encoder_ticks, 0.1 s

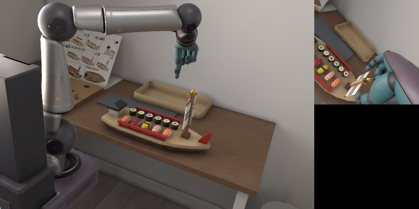R joints 54 3 6 82 34 79 -67, 409 -228 342, 1 0 -100, 96 29 1, 36, tips 15 12 124, 15 82 126, 7 44 75, -10 40 66, -21 39 60. Torso joints 505. Base. Camera -534 -589 721, 81 37 -46, 46 -88 10
2661,2082,2111,2984,2434,2947,1280,36,15,12,124,15,82,126,7,44,75,-10,40,66,-21,39,60,505,0,0,2048

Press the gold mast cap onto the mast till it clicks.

2663,2075,2109,2986,2434,2956,1280,35,15,12,124,15,81,125,7,44,75,-10,40,65,-21,39,60,505,0,0,2048
